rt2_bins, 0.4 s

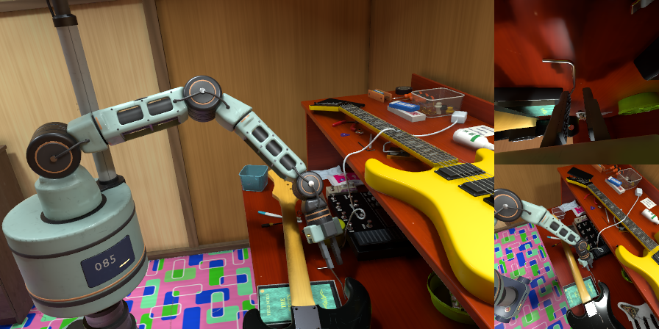R 642 366 26, 52 -25 -81, 44 90 1, 18. Camera 1030 -351 704, -62 67 -41, 76 65 -10

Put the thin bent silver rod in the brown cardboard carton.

0 130 127 111 128 128 128 197
